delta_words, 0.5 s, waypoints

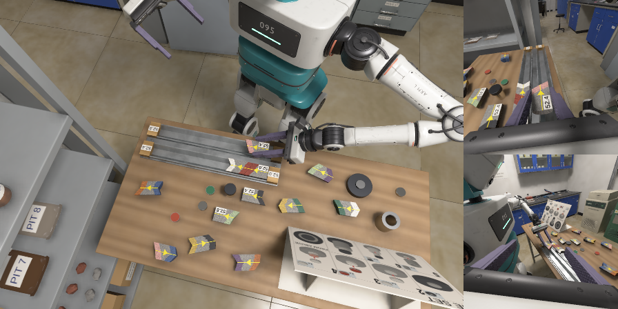R -151 678 660, 72 40 -56, -68 25 -70, 128. L 72 950 435, -79 59 17, 20 0 98, 47. Base. Camera 1032, -2 92 39, 100 2 0

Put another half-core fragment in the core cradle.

R right 0 tipaway 0 L right 15 down 2 away 10 cw 1 close 12 B500500500
